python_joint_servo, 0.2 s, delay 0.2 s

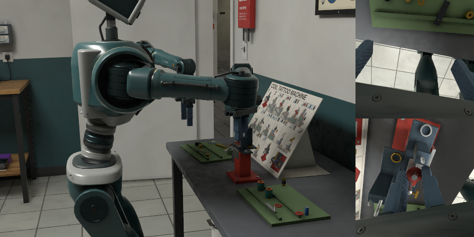R joints 85 26 -86 101 -94 92 -46, 433 -63 996, 0 0 -100, -86 -51 1, 20. L joints 103 70 -109 136 -91 82 -115, 314 252 990, -1 0 -100, -1 -100 0, 110. Torso joints 444. Base. Camera -25 -1442 1379, 17 96 -22, 98 -18 -3
right.servo_j([1.479, 0.454, -1.507, 1.763, -1.643, 1.612, -0.800])
right.gripper.move(0.020)
left.servo_j([1.797, 1.218, -1.907, 2.367, -1.597, 1.431, -2.013])
left.gripper.move(0.110)
torso.move(0.444)
base.move(0.000, 0.000, 0.000)

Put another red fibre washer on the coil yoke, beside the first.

right.servo_j([1.444, 0.454, -1.532, 1.757, -1.682, 1.578, -0.804])
right.gripper.move(0.017)
